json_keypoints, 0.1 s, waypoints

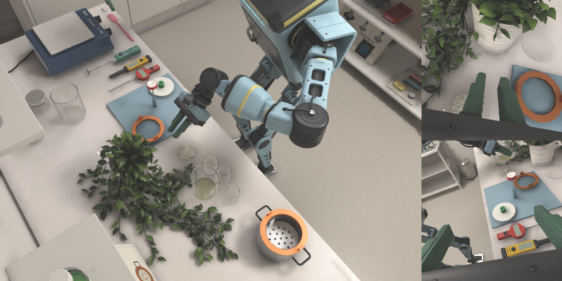R 534 -223 1157, -12 89 -44, 99 9 -8, 110. L 578 261 1014, 72 14 -68, 19 -98 1, 18. Camera 815 905 2022, -27 -47 -84, -89 45 4
{"right": {"points": [549.0, -329.8, 1209.1, 470.0, -229.0, 1161.9, 599.0, -216.7, 1151.3]}, "left": {"points": [491.1, 244.2, 1094.7, 581.7, 241.8, 1013.8, 574.4, 279.2, 1013.4]}}

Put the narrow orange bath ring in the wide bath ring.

{"right": {"points": [548.9, -329.4, 1209.0, 470.1, -228.5, 1161.9, 599.1, -216.4, 1151.3]}, "left": {"points": [517.5, 181.7, 1080.5, 608.3, 179.1, 999.8, 601.0, 216.5, 999.4]}}
